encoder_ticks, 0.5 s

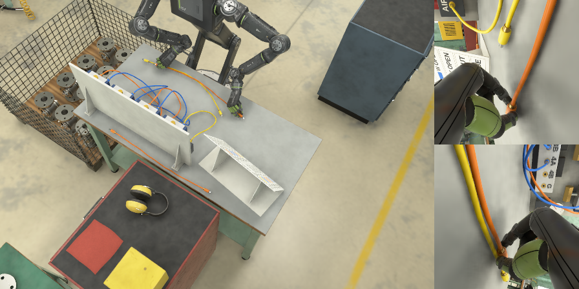R joints 78 -8 -137 116 45 -116 111, 301 -99 816, 18 -72 -67, 97 24 1, 1, tips 14 35 124, 19 59 127, 6 44 65, -10 41 58, -21 40 53. L joints 64 85 -122 122 -20 -66 68, 331 488 814, 16 72 -67, -98 22 0, 2, tips 15 -34 123, 17 -59 125, 6 -45 63, -10 -43 56, -22 -42 51. Torso joints 445. Base. Camera 1389 955 2550, -42 -24 -88, -54 84 3
2931,1956,485,3372,2565,731,3308,1,14,35,124,19,59,127,6,44,65,-10,41,58,-21,40,53,2771,3014,659,3431,1824,1297,2819,2,15,-34,123,17,-59,125,6,-45,63,-10,-43,56,-22,-42,51,445,0,0,2048

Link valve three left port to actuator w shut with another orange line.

3061,2041,566,3508,2518,762,3135,0,16,46,121,18,45,123,6,45,62,-11,42,56,-22,42,51,2857,3124,755,3529,1972,1418,2500,0,16,-42,122,18,-51,123,6,-45,63,-11,-43,56,-21,-41,51,443,0,0,2048
